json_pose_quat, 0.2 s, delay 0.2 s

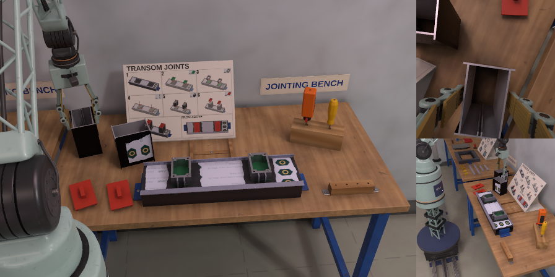R 515 573 127, 0 0 -100, -85 52 0, 89. Base. Camera -130 -600 993, 60 52 -61, 64 -77 -3
{"arm": {"position": [0.515, 0.573, 0.127], "rotation": [0.001, -0.488, 0.873, 0.000], "gripper": 0.089}, "base": [0.000, 0.000, 0.000]}

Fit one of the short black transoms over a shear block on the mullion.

{"arm": {"position": [0.516, 0.574, 0.127], "gripper": 0.063}}
